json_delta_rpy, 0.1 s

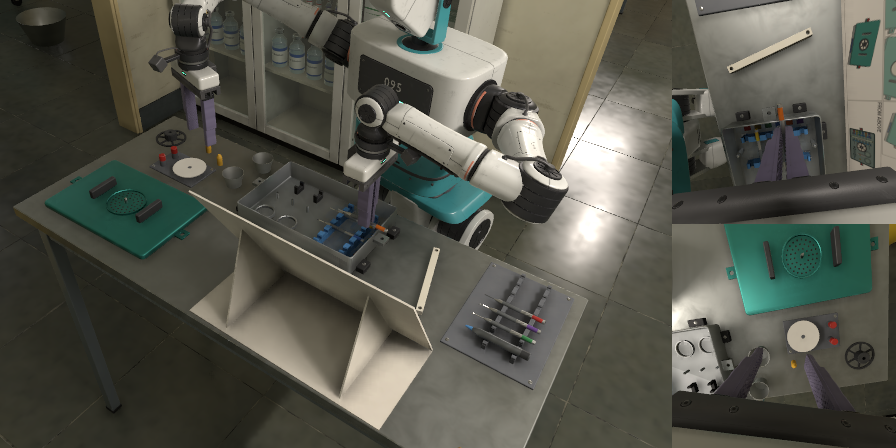R 456 -294 985, 0 0 -100, -12 -99 0, 70. L 369 139 950, -1 1 -100, 98 19 -1, 6. Base. Camera 1078 686 1714, -56 -50 -66, -70 72 5

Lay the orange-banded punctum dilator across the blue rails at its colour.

{"left": {"position": {"x": 5.8, "y": -15.7, "z": -13.6}, "grip": 0.00}}
